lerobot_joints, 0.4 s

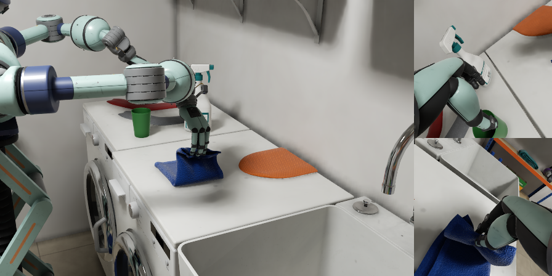R joints 94 19 -105 78 -106 109 -35, 600 -182 103, 0 -3 -100, 2 -100 3, 1, tips 15 38 126, 23 53 127, 4 53 126, -13 48 122. L joints 98 52 -94 116 61 -73 67, 561 194 191, 1 0 -100, -100 4 -1, 70, tips 15 -4 124, 21 -89 126, 4 -89 125, -12 -90 121. Torso joints 418. Camera 66 -1330 656, 40 83 -37, 90 -43 2
{"right_j1.pos": 93.8, "right_j2.pos": 19.5, "right_j3.pos": -105.5, "right_j4.pos": 78.2, "right_j5.pos": -105.7, "right_j6.pos": 108.6, "right_j7.pos": -34.6, "right_grip.pos": 1, "right_thumb_x.pos": 15.4, "right_thumb_y.pos": 37.7, "right_thumb_z.pos": 125.6, "right_index_x.pos": 23.1, "right_index_y.pos": 53.2, "right_index_z.pos": 126.5, "right_middle_x.pos": 3.7, "right_middle_y.pos": 53.3, "right_middle_z.pos": 126.2, "right_ring_x.pos": -12.9, "right_ring_y.pos": 47.5, "right_ring_z.pos": 121.7, "left_j1.pos": 98.4, "left_j2.pos": 52.3, "left_j3.pos": -94.2, "left_j4.pos": 116.4, "left_j5.pos": 60.7, "left_j6.pos": -72.9, "left_j7.pos": 67.1, "left_grip.pos": 72, "left_thumb_x.pos": 15.1, "left_thumb_y.pos": -4.3, "left_thumb_z.pos": 124.4, "left_index_x.pos": 21.0, "left_index_y.pos": -88.7, "left_index_z.pos": 125.7, "left_middle_x.pos": 3.6, "left_middle_y.pos": -89.0, "left_middle_z.pos": 125.5, "left_ring_x.pos": -12.3, "left_ring_y.pos": -89.9, "left_ring_z.pos": 121.5, "t1.pos": 417.7}

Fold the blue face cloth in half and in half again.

{"right_j1.pos": 92.5, "right_j2.pos": 7.2, "right_j3.pos": -111.5, "right_j4.pos": 68.8, "right_j5.pos": -101.2, "right_j6.pos": 105.8, "right_j7.pos": -30.9, "right_grip.pos": 0, "right_thumb_x.pos": 18.5, "right_thumb_y.pos": 72.2, "right_thumb_z.pos": 109.8, "right_index_x.pos": 18.8, "right_index_y.pos": 32.6, "right_index_z.pos": 117.4, "right_middle_x.pos": 4.7, "right_middle_y.pos": 42.0, "right_middle_z.pos": 120.4, "right_ring_x.pos": -12.9, "right_ring_y.pos": 47.2, "right_ring_z.pos": 121.6, "left_j1.pos": 98.2, "left_j2.pos": 52.2, "left_j3.pos": -94.4, "left_j4.pos": 116.4, "left_j5.pos": 60.6, "left_j6.pos": -72.8, "left_j7.pos": 67.2, "left_grip.pos": 72, "left_thumb_x.pos": 15.2, "left_thumb_y.pos": -4.1, "left_thumb_z.pos": 124.4, "left_index_x.pos": 21.0, "left_index_y.pos": -88.2, "left_index_z.pos": 125.7, "left_middle_x.pos": 3.7, "left_middle_y.pos": -88.3, "left_middle_z.pos": 125.5, "left_ring_x.pos": -12.2, "left_ring_y.pos": -89.7, "left_ring_z.pos": 121.5, "t1.pos": 418.5}
